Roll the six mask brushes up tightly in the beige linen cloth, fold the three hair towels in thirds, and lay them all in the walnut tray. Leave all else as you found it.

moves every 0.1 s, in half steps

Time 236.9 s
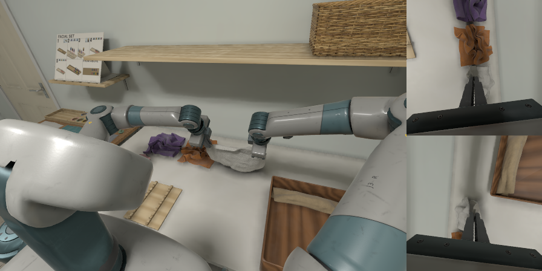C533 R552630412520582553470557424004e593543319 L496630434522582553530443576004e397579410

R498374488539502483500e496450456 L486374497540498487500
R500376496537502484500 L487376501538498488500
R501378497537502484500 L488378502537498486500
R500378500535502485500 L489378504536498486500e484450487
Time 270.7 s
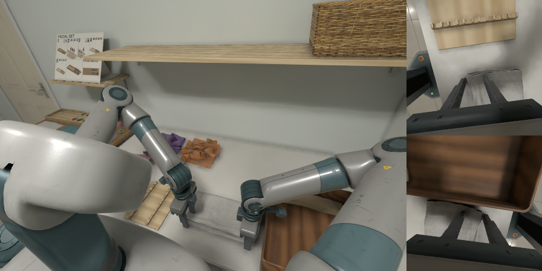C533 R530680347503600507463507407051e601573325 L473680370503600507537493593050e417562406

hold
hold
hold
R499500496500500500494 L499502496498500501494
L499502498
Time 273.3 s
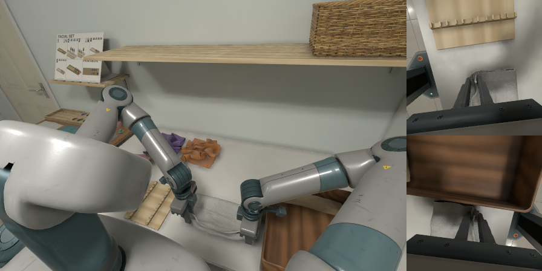C533 R530680347503600507463507407021e600573325 L473680370503600507537492593020e417562406

R499502496498500501492 L497502497498500501493
hold
R499502496500500500500 L497504497
hold
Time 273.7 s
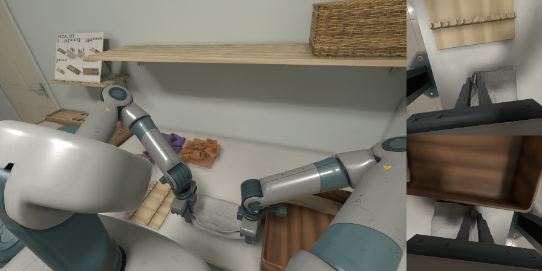C533 R530680347503600507463508407018e601573325 L473680370503600507537492593016e417561406

R499504496500500500492 L497504497498500501493
R499504496498500501500
hold
hold
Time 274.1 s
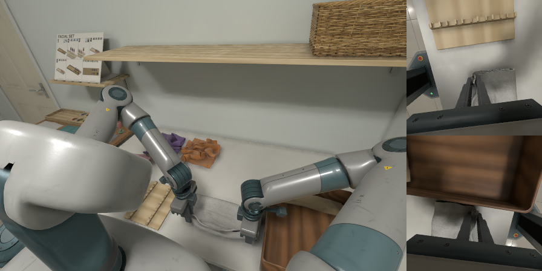C533 R530680347503600507463508407016e601573325 L473680370503600507537492593013e417562406

R499502496498500501493 L497504497498500501494
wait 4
R501488502 L499488503
R504470509 L501470508
R505448518 L506450517
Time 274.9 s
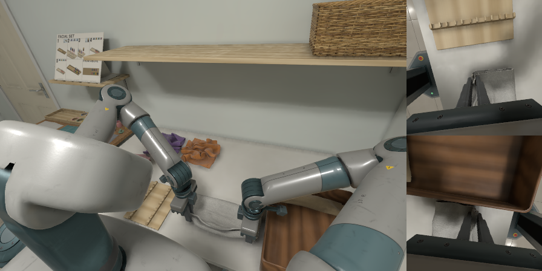C533 R530678348503600507463507407016e601572324 L473678371503600506537493593011e416560406

R507434525 L509436524500500500492
R510422531 L511422530
R512414536 L514414536502500499496
R514408542 L516408541e467440476
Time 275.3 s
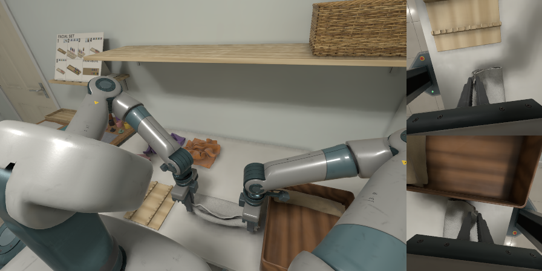C533 R532667353503600506463507407016e601563320 L475667376503600506537493593010e411551403

R518406547 L520406546e467444476
R520404552 L522404552e468452478
R521404556 L523404555e471462481
R522404562502500499500 L525406561502500499500e474468482
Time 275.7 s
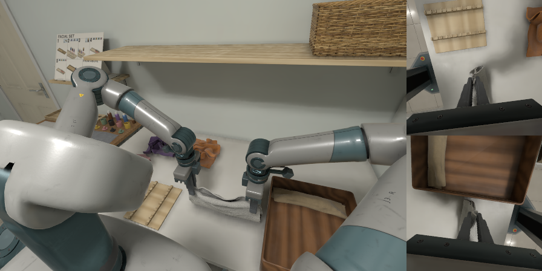C533 R535651361502600506463507407016e601554315 L479651384503600506537493593010e405542399

R523408566504500499500 L525408565e481472484
R524412568 L526412567504500499500
R526414569505500496500e484466498 L528414568506500498500
R526420567505500496500e482470503 L528420567507500497500
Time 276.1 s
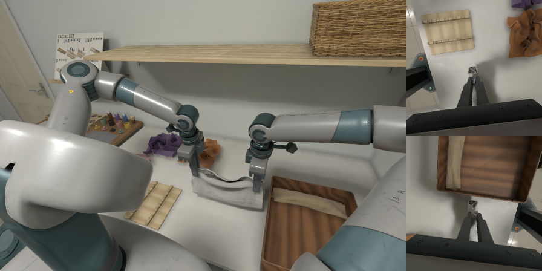C533 R540637372503600508463508407016e599548313 L483637395503600507537492593010e402538397

R525426565507500495500e481472505 L528428567507500497500
R522434562507500497500e484480508 L524434564507500497500
R520442559e485484510 L523442560
R520452552506500498500 L521452550506500498500
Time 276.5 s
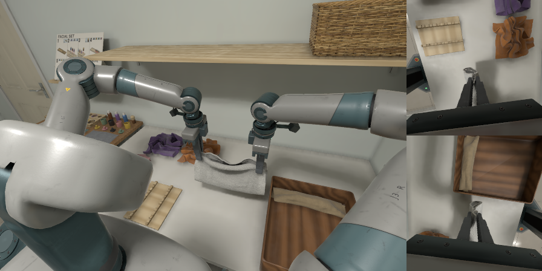C533 R544625383505599511463512408016e597544314 L488626406505599511537488592010e403535395

R516462543 L518462542506500498500
R511474528 L510474526
L505486513
R499494503502500499500
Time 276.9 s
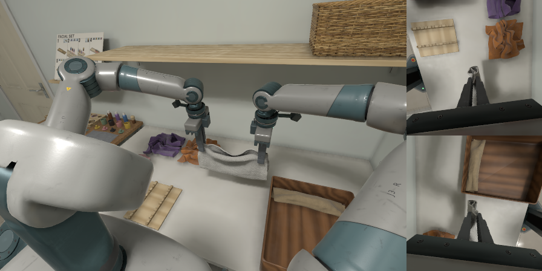C533 R546621389505599512463513408016e595543315 L490621411505599512537486592010e404535395

hold
hold
hold
hold
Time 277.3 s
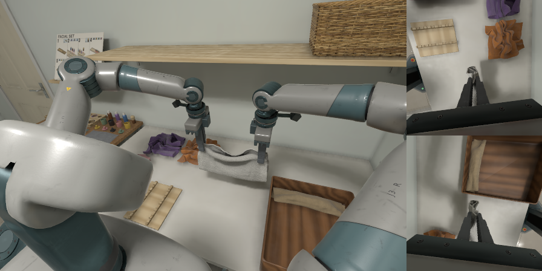C533 R546621389505599513464514408016e595543315 L490621412505599513537486592010e404535395

hold
hold
R499498498
hold
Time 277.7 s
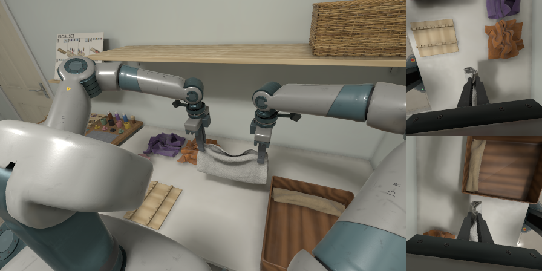C533 R546621389505599513464514408016e595543315 L490621412505599513537486592010e404535395

hold
hold
hold
hold
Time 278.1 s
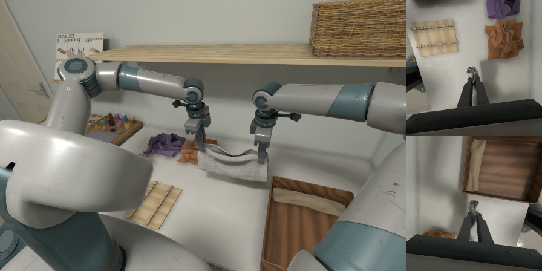C533 R546621389505599513464514408016e595543315 L490621412505599513537486592010e404535395

hold
hold
hold
hold
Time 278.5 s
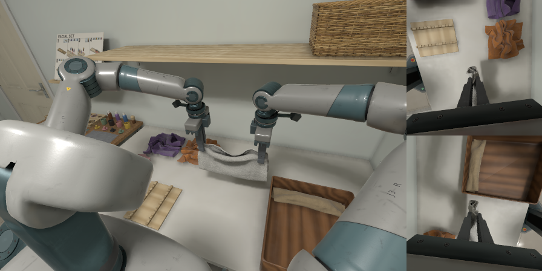C533 R546621389505599513463514408016e595543315 L490621412505599513537486592010e404535395

hold
hold
hold
hold
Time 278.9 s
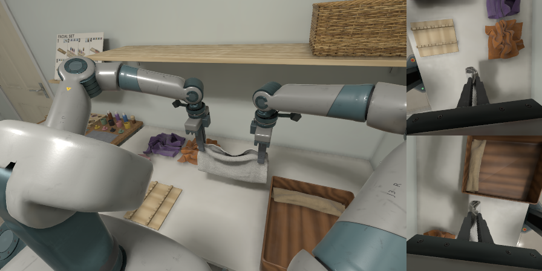C533 R546621389505599513463514408016e595543315 L490621412505599513537486592010e404535395

B499501495
B497504483
B494507466
B491511451
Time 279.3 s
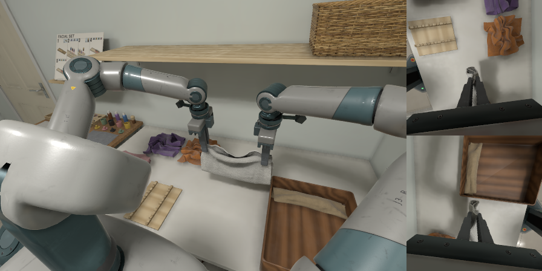C533 R550621385506599512459513410016e595543308 L495621410506599512541486590010e408535397

B489513439
B487516431
B487516427
B487516427
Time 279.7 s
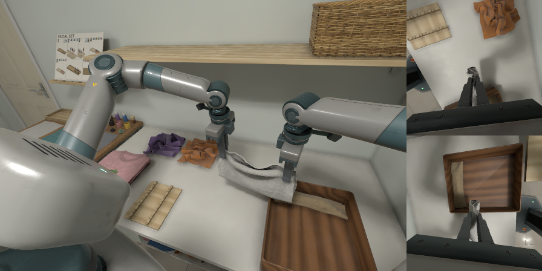C533 R561621365508599511445514418016e593543278 L512621398508599511555486582010e426535401

B488515430
B489514438
B491511450
B493508465
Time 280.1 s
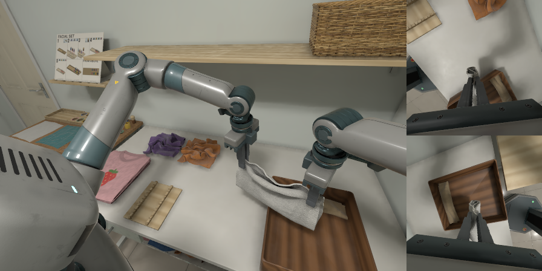C533 R571621339510599510429514431016e586543251 L529621382510599510571486569010e444535401

B496504481
L497498500500502500500
hold
hold
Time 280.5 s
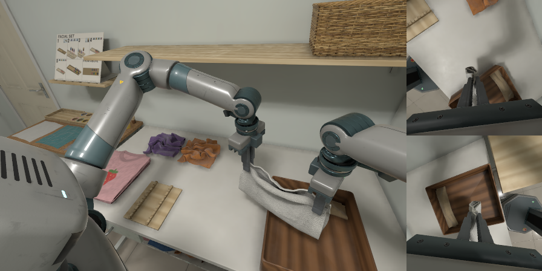C533 R572621334510599509427514433016e584543246 L532621379510599509573486567010e447535401

hold
hold
hold
hold
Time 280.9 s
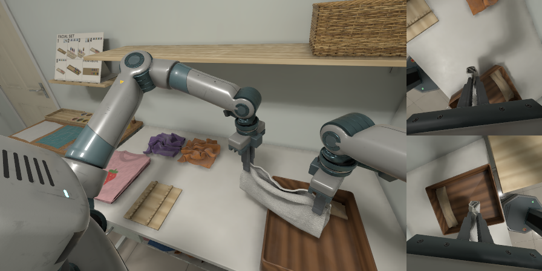C533 R572621334510599509427514433016e584543246 L532621378510599509573486567010e447535401

hold
hold
hold
hold
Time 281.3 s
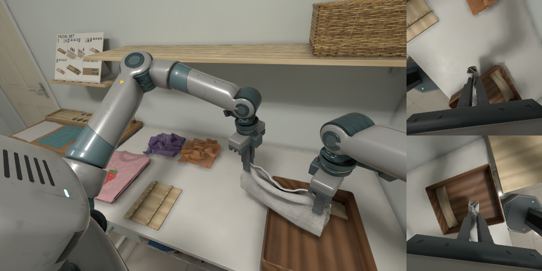C533 R572621334510599509427514433016e584543246 L532621379510599509573486567010e447535401

hold
hold
hold
hold
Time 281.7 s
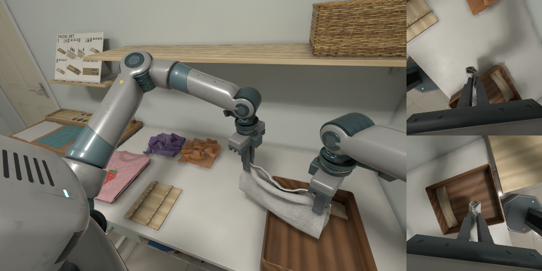C533 R572621334510599509427514433016e584543246 L532621379510599509573486567010e447535401

hold
hold
hold
hold
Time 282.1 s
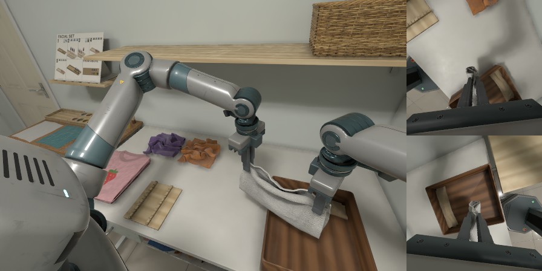C533 R572621334510599509427514433016e584543246 L532621379510599509573486567010e447535401

hold
R509500505500498500500 L504500501500498500500
R522500512500494500500 L513502504500494500500
R537502522500490500500 L524502506500490500500
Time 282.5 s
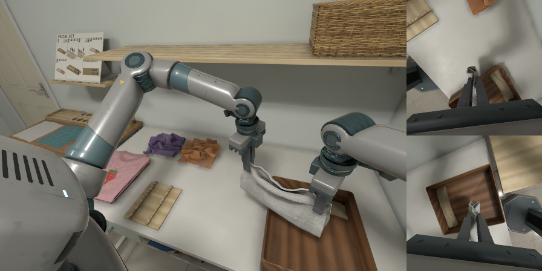C533 R573621335510599509428514432016e584543246 L532621379510599509572486568010e447535401

R550504528500486500500 L531504508500488500500
R563504535501484499500 L538504509501484499500
R570506539501482499500e508526529 L543504510501482499500
R576506545501480499500e505526535 L548506510501480499500
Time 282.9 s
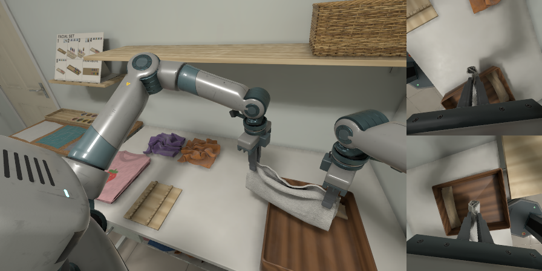C533 R583622341509599510434513426016e586547249 L539622380509599510566486573010e453537399

R579506547501478499500 L553506511500478500500
R585506550501478499500 L557506513500478500500
R586506551501478499500 L560506512501476499500e561518470
R585506553501478499500 L560506512501476499500e560518469
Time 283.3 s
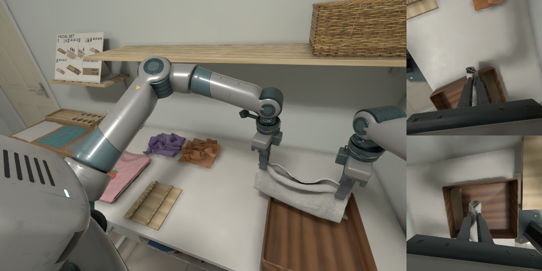C533 R597623349507599511444513418016e587552256 L548623383507599511557487581010e462539395

R582506553501476499500 L560506510501476499500e561520467
R578504552503478497500 L555504508501476499500e560524469
R574504547503478497500 L553506508501478499500e557526469
R566506543501482499500 L547506509501480499500
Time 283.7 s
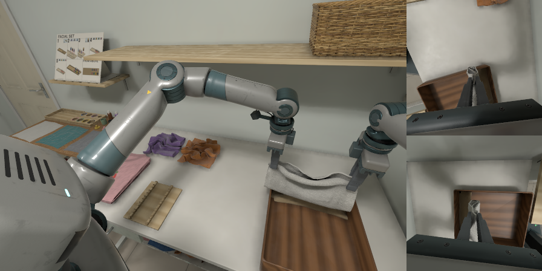C533 R611625357506599512455514412016e586558266 L558625384506599512546486588010e471542390

R559504539500484497500 L543504507501482499500
R546502533500486497500 L537502505501486499500
R533500526500488497500 L528502505500488500500
R520498516
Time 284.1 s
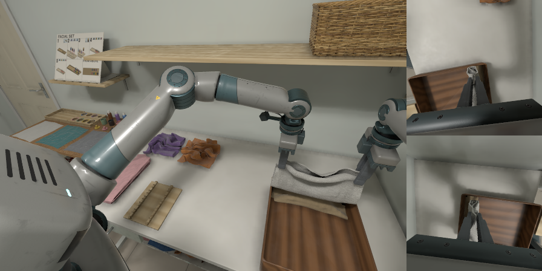C533 R620626363505599513463514408016e584563275 L565626385505599513538486591010e477545386

hold
L500498500500498497500
hold
hold
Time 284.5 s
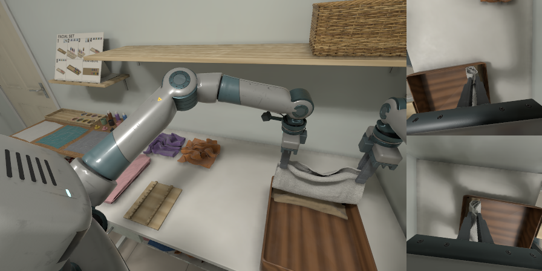C533 R621626364505599513464514408016e583563277 L566626386505599513536486592010e478546385

L497498500500498500500
hold
hold
hold
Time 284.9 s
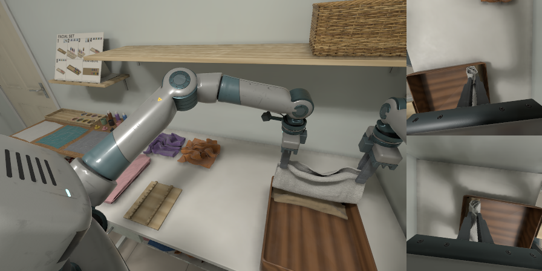C533 R621626364505599513464514408016e583563277 L566626386505599513536486592010e478546385

hold
hold
hold
R496496499
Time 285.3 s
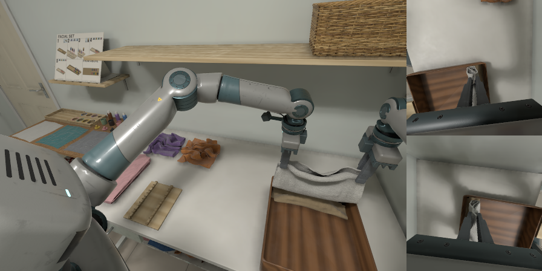C533 R621626364505599513464514408016e583563277 L566626386505599513536486592010e478546385

hold
hold
R496498499
R496498499
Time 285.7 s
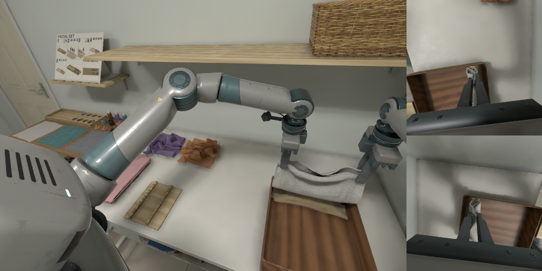C533 R621626364505599513464514408016e583563277 L566626386505599513536486592010e478546385

R496504499 L496502499
R496514499 L496512499
R496524499 L496524499
R496534499e502516507 L497534500
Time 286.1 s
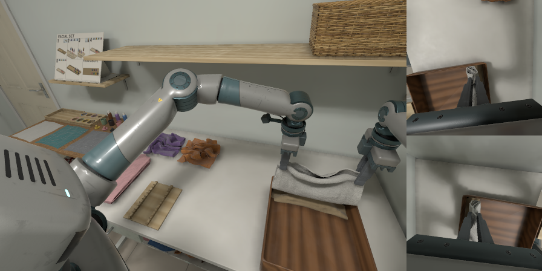C533 R621628364505599513464514408016e584564277 L566628385505599513536486592010e479547386

R497538500 L497540500
R496542499 L497544500e511524503
R497546497 L496546499
R496548496 L497550497
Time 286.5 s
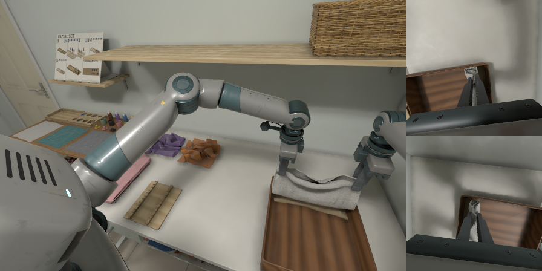C533 R621636364505599513464514408016e585567276 L566636385505599513536486592010e479550387

R497552497 L497552497
R497552497 L497554497
R493554493503500500500 L494554495
R492554485504500498500e514524480 L491554486503498497500e513522501
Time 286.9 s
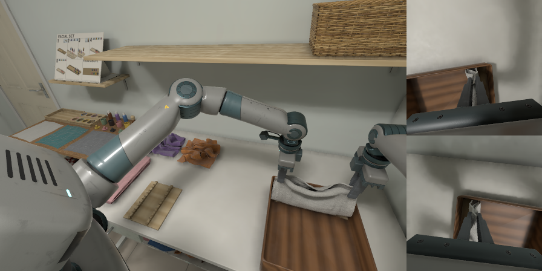C533 R621645364505599514464515408016e586572275 L566645385505599513536486592010e481554388

R489552476507500498500 L487554476506500497500e513514495
R488552466508500497500 L484550468510500495500e512504490
R485550458510500495500 L479550461510500495500e512502487
R483548454513500495500 L478548457511498494500
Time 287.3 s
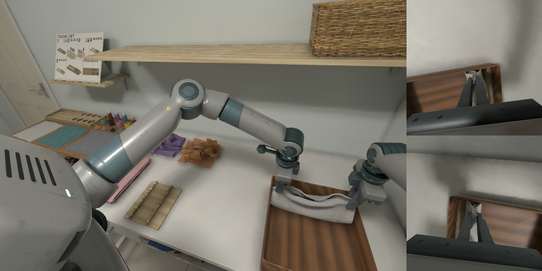C533 R619654358508598518464520409016e590574266 L564654380507598518536481591010e482554387

R477546451513500495500 L476546453513498495500
R477544448514500497500 L476544450514500494500e521510484
R477542448513500495500 L474542448514500494500e521518487
R479540447513500495500 L476540450513500495500
